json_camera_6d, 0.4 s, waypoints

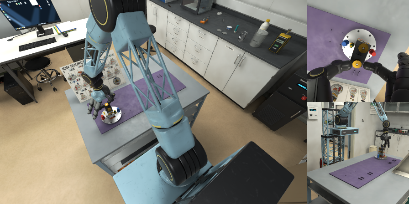R -330 21 975, 0 61 79, -66 60 -45, 28, tips 0 -27 157, 30 115 165, 0 24 160, -30 116 165. Base. Camera 913, 0 -61 -80
{"arm": {"position": [-0.330, 0.021, 0.975], "rotation": [0.750, 0.523, -0.404, -0.661, 0.598, -0.454], "gripper": 0.028, "thumb": [0.000, -0.027, 0.157], "index": [0.030, 0.115, 0.165], "middle": [0.000, 0.024, 0.160], "ring": [-0.030, 0.116, 0.165]}, "base": [0.000, 0.000, 0.000]}

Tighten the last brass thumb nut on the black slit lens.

{"arm": {"position": [-0.329, 0.022, 0.975], "rotation": [1.000, 0.008, -0.008, -0.011, 0.797, -0.604], "gripper": 0.021, "thumb": [0.000, -0.023, 0.157], "index": [0.030, 0.124, 0.157], "middle": [0.000, 0.020, 0.160], "ring": [-0.030, 0.125, 0.157]}, "base": [0.000, 0.000, 0.000]}
